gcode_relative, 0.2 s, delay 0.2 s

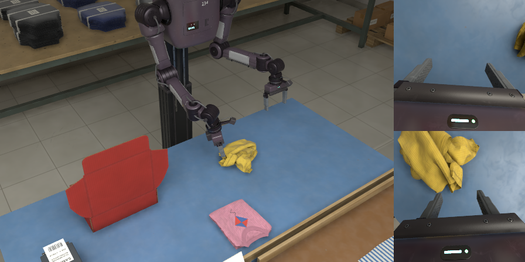R 510 -126 113, 11 24 -96, 89 -45 -1, 70. L 410 288 150, 14 0 -99, 0 -100 0, 110. Base. Camera 1726 -1052 1350, -67 44 -60, 55 83 -1

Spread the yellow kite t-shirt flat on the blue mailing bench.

T1 G91 G1 X0.8 Y2.0 Z-3.4 A-0.3 B-0.3 C7.6 S62.7
